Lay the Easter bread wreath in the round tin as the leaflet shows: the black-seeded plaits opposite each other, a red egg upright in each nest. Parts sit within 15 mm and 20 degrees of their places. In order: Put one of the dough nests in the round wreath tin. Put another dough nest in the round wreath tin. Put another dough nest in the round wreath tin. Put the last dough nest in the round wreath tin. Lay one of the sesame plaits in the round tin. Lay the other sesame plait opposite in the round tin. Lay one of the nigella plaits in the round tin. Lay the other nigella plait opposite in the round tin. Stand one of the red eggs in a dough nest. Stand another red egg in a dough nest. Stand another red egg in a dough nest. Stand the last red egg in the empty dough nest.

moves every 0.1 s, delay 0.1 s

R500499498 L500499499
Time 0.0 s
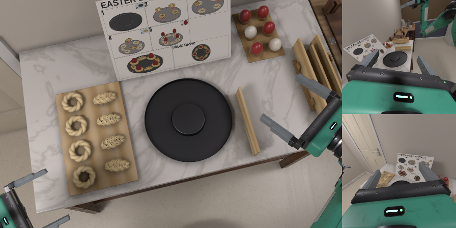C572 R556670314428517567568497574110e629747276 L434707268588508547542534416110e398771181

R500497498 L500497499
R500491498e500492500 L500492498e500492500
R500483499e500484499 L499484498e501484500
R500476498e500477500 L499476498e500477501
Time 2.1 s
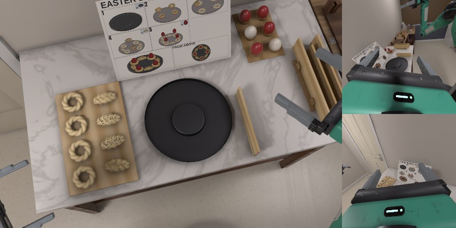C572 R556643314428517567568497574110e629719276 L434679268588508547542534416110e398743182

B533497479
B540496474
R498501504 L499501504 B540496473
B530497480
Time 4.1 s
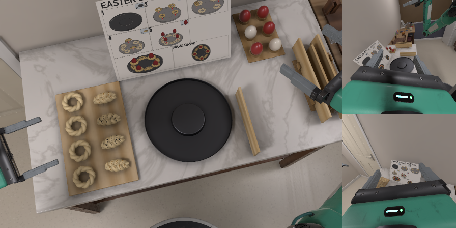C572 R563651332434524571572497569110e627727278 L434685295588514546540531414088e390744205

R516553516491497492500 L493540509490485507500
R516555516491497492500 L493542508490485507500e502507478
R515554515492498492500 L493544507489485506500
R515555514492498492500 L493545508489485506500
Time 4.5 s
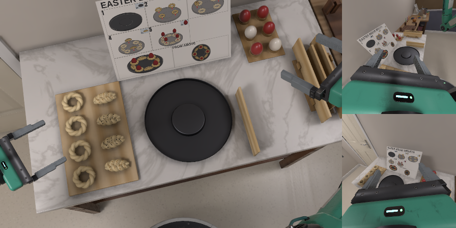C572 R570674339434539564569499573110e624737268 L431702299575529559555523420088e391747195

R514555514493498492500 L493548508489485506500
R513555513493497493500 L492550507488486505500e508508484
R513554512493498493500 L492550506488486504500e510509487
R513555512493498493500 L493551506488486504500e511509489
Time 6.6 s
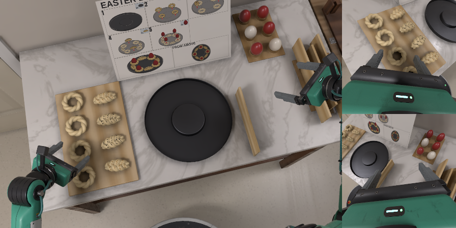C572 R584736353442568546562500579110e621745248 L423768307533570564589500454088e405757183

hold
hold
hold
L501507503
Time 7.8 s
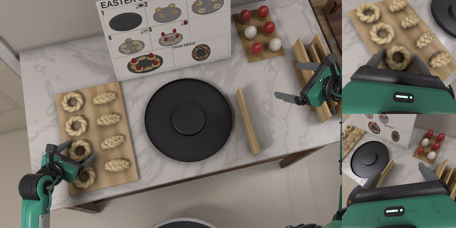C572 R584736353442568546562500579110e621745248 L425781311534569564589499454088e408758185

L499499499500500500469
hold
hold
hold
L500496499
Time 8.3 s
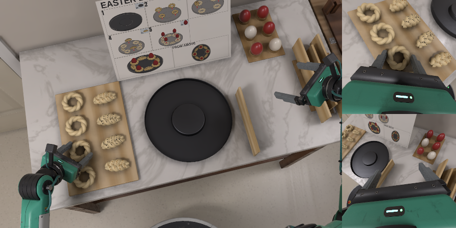C572 R584736353442568546562500579110e621745248 L425781311534570563589499454063e408758185

L500490499
L505482501501501500500e501500507
L513475504500503500500e502499513
L526474508500506500500e503499521
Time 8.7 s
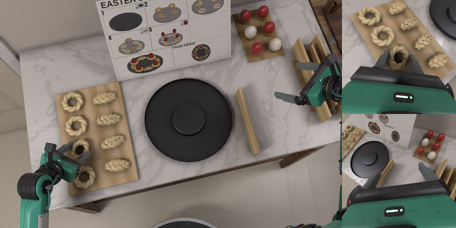C572 R584736353442568546562500579110e621745248 L427776312534569563588500453059e408758187

L538478513500509500500e505499527
L548485515500512500500e510500532
L551490517500513500500e513499533
L552496517500513499500e516498532
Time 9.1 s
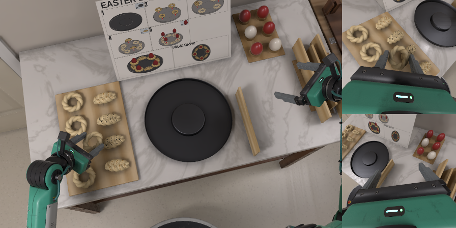C572 R584736353442568546562500579110e621745248 L443768318543570558580500441059e412758200

L552500516500513499500e517497532
L551503516500513500500e518497531
L551506516500513500500e520496531
L549508516501512500500e521495530
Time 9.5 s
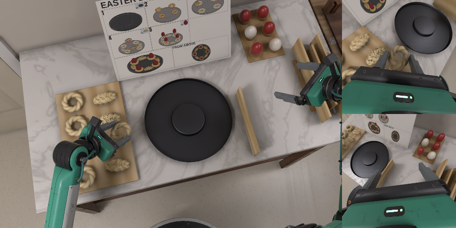C572 R584736353442568546562500579110e621745248 L465769326553570548568499426059e419756213

L547510515501511500500e522495528
L542512512500510500500e521495525
L533513510500508500500
L523512506500506500500
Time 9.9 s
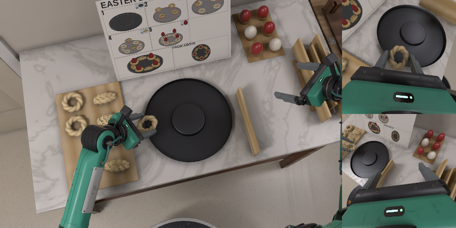C572 R584736353442568546562500579110e621745248 L485774332560570539555500417059e428754223

L514508504500504499500
L506505501
L502502499
hold
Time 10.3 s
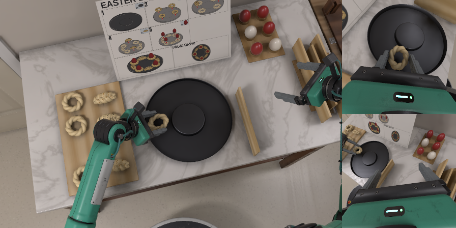C572 R584736353442568546562500579110e621745248 L490777334562569536551499414059e430754226

hold
hold
L500505498501500501500
L500511496
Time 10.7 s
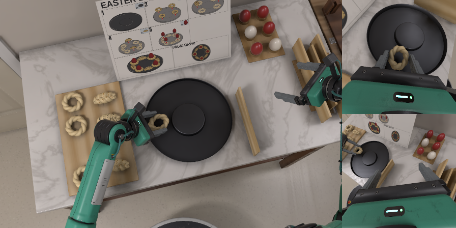C572 R584736353442568546562500579110e621745248 L490778334562569536551499414059e430754225

L500512496
L500509498500500500522
L500505499
hold
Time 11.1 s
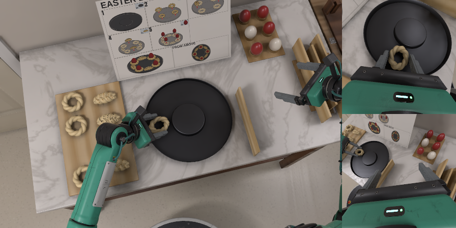C572 R584736353442568546562500579110e621745248 L490783333562570537551500414073e430754224

hold
L499497499
L499492498
L497486497500499500500
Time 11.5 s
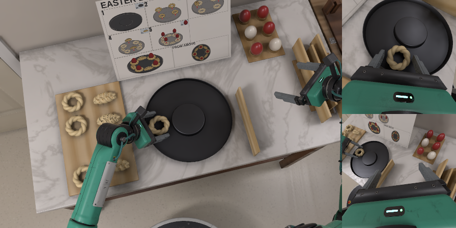C572 R584736353442568546562500579110e621745248 L490782333562570537551500414081e430754224

L488480490500496501500e495503492
L478477482500493501500
L466478473499490502500
L460482468498488502507
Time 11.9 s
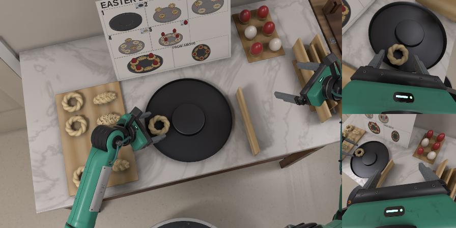C572 R584736353442568545562500579110e621745248 L486775330559570540556501417081e427756220

L455486465498487502500e480508463
L455490465498486502500e483507461
L455493464497486502500e483505460
L455494464497486502500e483502461
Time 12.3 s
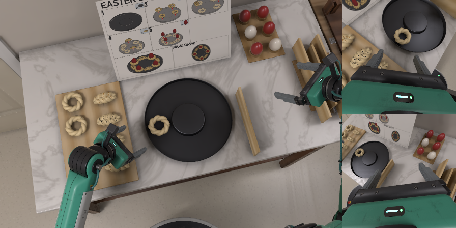C572 R584736353442568545562500579110e621745248 L466769314547574549572500431088e416759200

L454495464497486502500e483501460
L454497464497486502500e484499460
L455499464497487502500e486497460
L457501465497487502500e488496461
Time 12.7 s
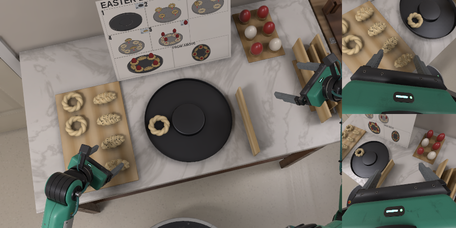C572 R584736353442568545562500579110e621745248 L449767301536577554583500445088e411759187

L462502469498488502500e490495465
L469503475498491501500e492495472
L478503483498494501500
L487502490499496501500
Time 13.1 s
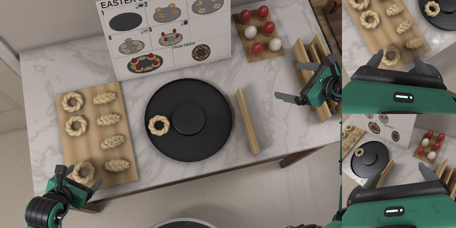C572 R584736353442568546562500579110e621745248 L433768288525579556591500459088e407758171

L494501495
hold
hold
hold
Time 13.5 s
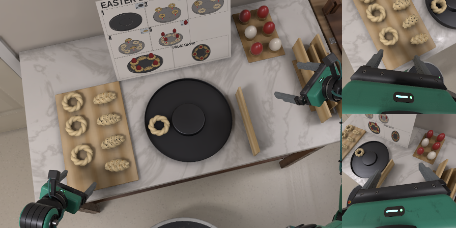C572 R584736353442568546562500579110e621745248 L430769286522580556593501463088e406757168

hold
L499500506500499500500
L497502515500498500500
L495506529500496499500
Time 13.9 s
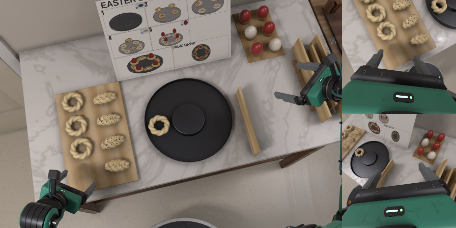C572 R584736353442568546562500579110e621745248 L429769286522580556593501463088e406757169

L493509539500494499500
L493512541500493500500
L495514537500494500500e513504532
L497516527e513504522
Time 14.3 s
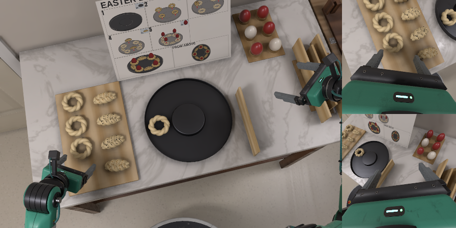C572 R584736353442568545562500579110e621745248 L427774303517580557596500471088e410759185

L498517518501498500500e509503513
L499514508
L499509502
L499505499
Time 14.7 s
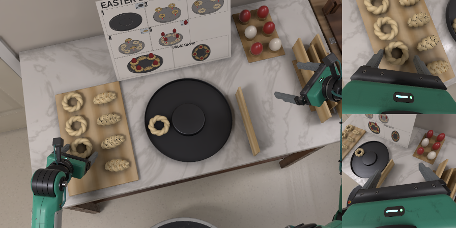C572 R584736353442568545562500579110e621745248 L426780311516580558596500474088e413760189

L500501499
L500499499
L500499499500500500469
hold
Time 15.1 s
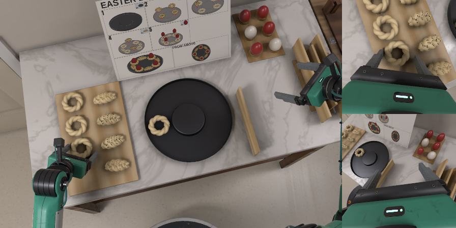C572 R584736353442568546562500579110e621745248 L426781311516580558596500474088e413760189

hold
hold
L500498499
L500492499
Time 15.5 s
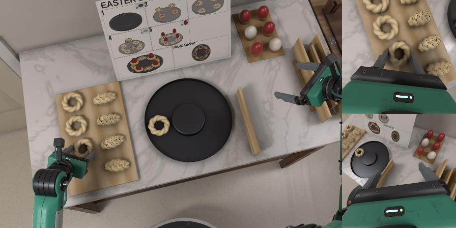C572 R584736353442568546562500579110e621745248 L426781311516580558596500474060e413760189

L502485499
L511478499
L524475500
L538476501
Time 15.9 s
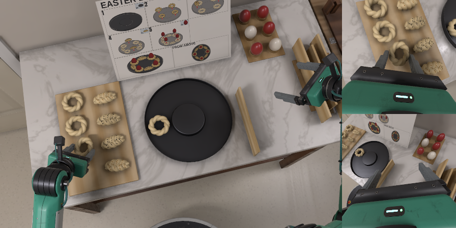C572 R584736353442568546562500579110e621745248 L431773311516580558596500474058e414760192

R500499499 L548481502500499500500e527506516
L553487502e533507515
L555491502e522503516
L556493502e491493522
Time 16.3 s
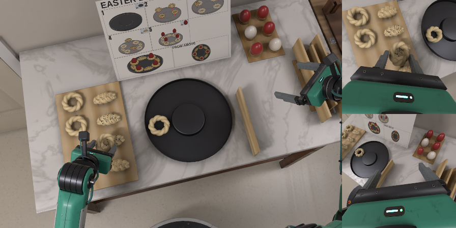C572 R584736353442568546562500579110e621745248 L453767312515580558597500475058e425762198

L554495502e465481532
L553498502e458473542
L553500502500500499500e467470549
L554502502e479469553
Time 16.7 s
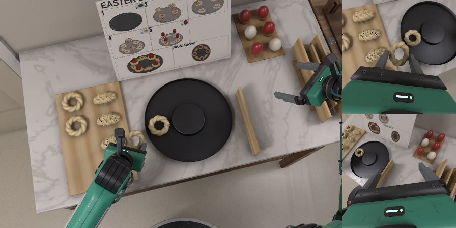C572 R583736353442568546562500579110e621745248 L476766314515580558597500475058e411753214

L555504501500500499500e492469554
L555505501e504471553
L554507502e515473549
L552510502500500500500e523476544
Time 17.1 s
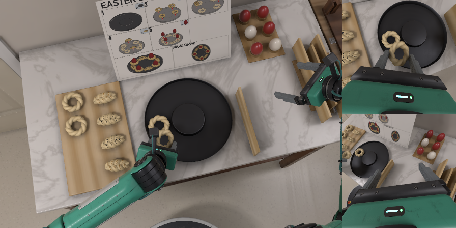C572 R584736353442568546562500579110e621745248 L500769315515580558597500475058e412741236

L549512501e528480537
L541514501500500499500e527485529
L531514501e522489521
L518512500e515493512
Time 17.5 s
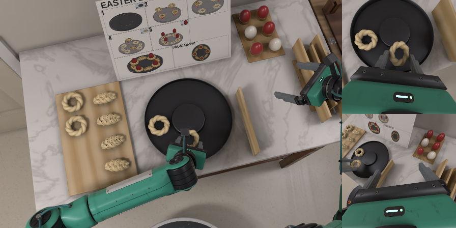C572 R584736353442568545562500579110e621745248 L517775316515580558597500476058e422734248

L510508498e509496507
L504504498500500500500e504498504
hold
hold
